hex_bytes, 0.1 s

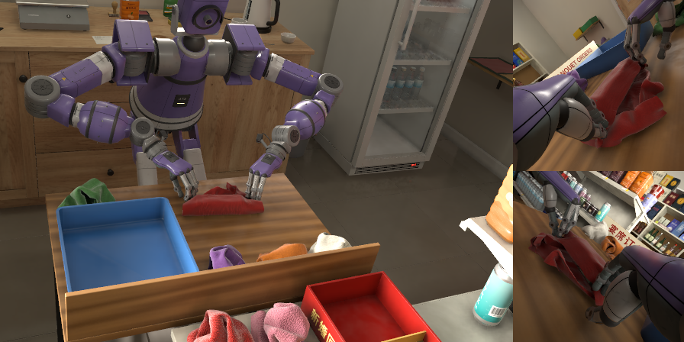R -67 898 1296, 32 93 -20, 79 -38 -49, 27, tips 15 26 124, 21 67 125, 4 68 125, -13 68 121. L 125 899 1333, -16 93 -33, 41 37 83, 0, tips 13 -41 125, 21 -51 126, 3 -48 126, -12 -47 121. Base. Camera 927, 8 52 85, 99 -16 0

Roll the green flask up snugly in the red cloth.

7EF82575F8647E486EB7A800800800800800800800800800800800800800800800800800800FFF800800800800800800800800800800800800800800800
